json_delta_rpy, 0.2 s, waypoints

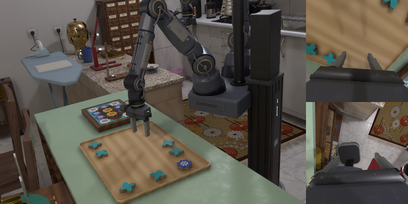R 396 -202 317, 0 0 -100, 0 -100 0, 110. L 167 547 67, 0 0 -100, 100 -4 0, 67. Base. Camera -731 1443 694, 62 -69 -36, -77 -63 -11

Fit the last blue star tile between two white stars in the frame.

{"right": {"position": {"x": -0.1, "y": -0.3, "z": 0.0}, "rotation": {"roll": 0.0, "pitch": -0.1, "yaw": 0.0}}, "left": {"position": {"x": -52.7, "y": 11.0, "z": 0.4}, "rotation": {"roll": 0.0, "pitch": 0.1, "yaw": -0.2}}}
